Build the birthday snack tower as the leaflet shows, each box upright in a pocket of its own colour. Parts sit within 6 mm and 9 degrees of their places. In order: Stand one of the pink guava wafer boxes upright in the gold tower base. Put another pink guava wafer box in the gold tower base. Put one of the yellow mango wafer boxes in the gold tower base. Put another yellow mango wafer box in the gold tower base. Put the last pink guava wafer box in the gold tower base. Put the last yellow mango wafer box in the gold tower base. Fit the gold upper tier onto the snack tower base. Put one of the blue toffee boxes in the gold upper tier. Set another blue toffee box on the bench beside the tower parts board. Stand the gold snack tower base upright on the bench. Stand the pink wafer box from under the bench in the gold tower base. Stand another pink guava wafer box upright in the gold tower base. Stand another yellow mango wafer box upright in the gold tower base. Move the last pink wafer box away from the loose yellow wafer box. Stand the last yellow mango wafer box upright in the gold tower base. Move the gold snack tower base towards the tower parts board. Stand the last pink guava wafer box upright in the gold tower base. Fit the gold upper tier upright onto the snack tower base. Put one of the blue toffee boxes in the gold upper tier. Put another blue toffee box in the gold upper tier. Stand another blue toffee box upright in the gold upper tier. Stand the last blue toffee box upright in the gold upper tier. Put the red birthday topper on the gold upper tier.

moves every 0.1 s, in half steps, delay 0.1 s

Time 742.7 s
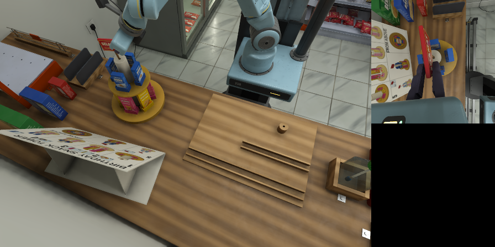C561 R438614384440579514524501597016e520569440

R529452499
R538434495500500500540e530484498
R544418489500500500540e531486496
R544416489500500500540e530486489
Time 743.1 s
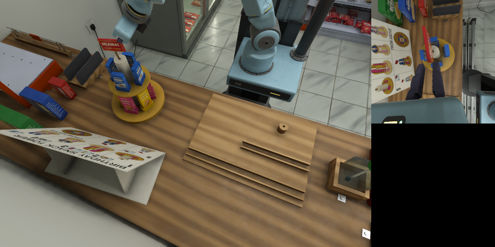C561 R444602383440579513524501597020e526567440

R541426488502500499540
R534440492502500499533
R520464495
R508482498
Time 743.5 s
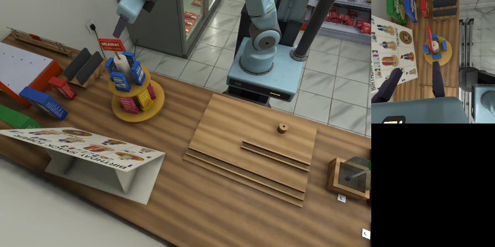C561 R452587381440579514523501597072e531564437

R502494499
hold
hold
R500500500
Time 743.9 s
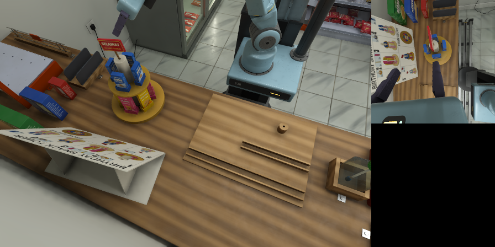C561 R453585381440579514523501597072e532564437

hold
hold
hold
hold
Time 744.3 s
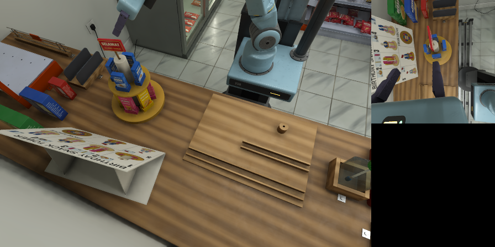C561 R453585381440579514523501597072e532564437

hold
hold
hold
hold
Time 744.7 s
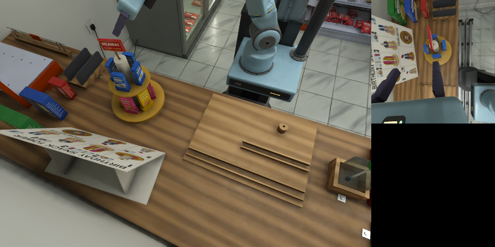C561 R453585381440579514523501597072e532564437

done
